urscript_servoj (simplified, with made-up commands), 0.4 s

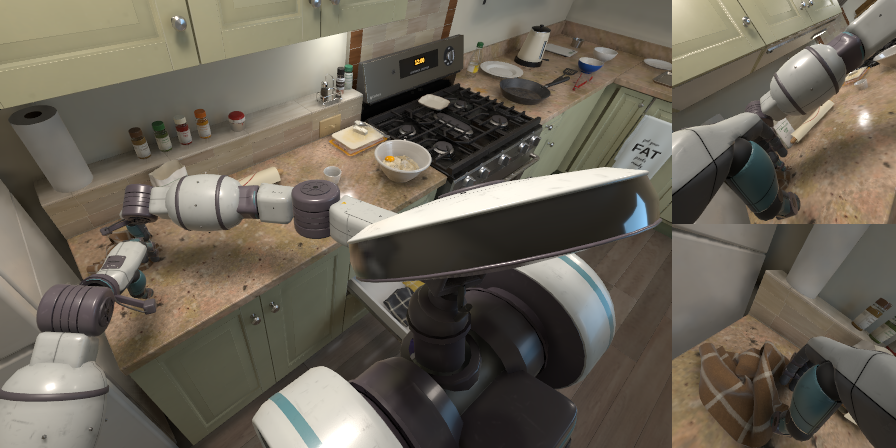R joints 98 -7 -85 45 47 -63 57, 927 236 964, 0 0 -100, 100 6 0, 45, tips 21 25 153, 29 90 154, 6 90 154. L joints 40 57 -10 127 59 -59 11, 655 266 1109, 34 -18 -92, -81 45 -38, 62, tips 21 -17 153, 30 -99 155, 6 -99 155. Torso joints 503. Base. Camera 6 254 1796, 54 -46 -71, -62 -79 4
right: servoj([1.7167, -0.1253, -1.4850, 0.7789, 0.8223, -1.1009, 0.9939])
right: rq_move(158)
right: set_thumb([0.021, 0.025, 0.153])
right: set_index([0.029, 0.090, 0.154])
right: set_middle([0.006, 0.090, 0.154])
left: servoj([0.6930, 0.9903, -0.1706, 2.2096, 1.0323, -1.0375, 0.1995])
left: rq_move(122)
left: set_thumb([0.021, -0.017, 0.153])
left: set_index([0.030, -0.099, 0.155])
left: set_middle([0.006, -0.099, 0.155])
set_torso([0.503])
set_base([0.000, 0.000, 0.0000])

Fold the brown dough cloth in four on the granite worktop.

right: servoj([1.7054, -0.1375, -1.4856, 0.7544, 0.8177, -1.0963, 0.9930])
right: set_index([0.029, 0.091, 0.154])
left: servoj([0.6922, 0.9907, -0.1700, 2.2095, 1.0330, -1.0367, 0.1990])
left: set_thumb([0.021, -0.016, 0.153])
left: set_index([0.030, -0.100, 0.155])
set_base([0.000, 0.000, -0.0001])
